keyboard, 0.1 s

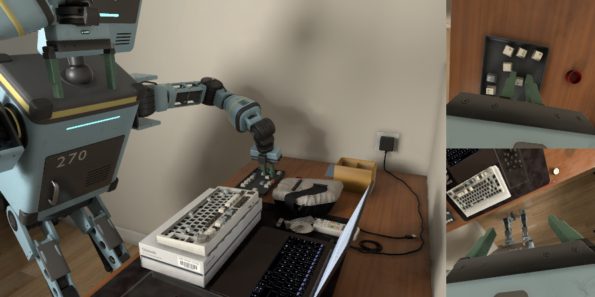R -281 103 737, 1 100 0, -61 0 -79, 110. L 169 547 1339, 15 95 27, 86 0 -50, 20. Base. Camera 1319, -1 31 95, 100 2 0

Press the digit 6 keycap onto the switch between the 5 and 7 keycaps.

-
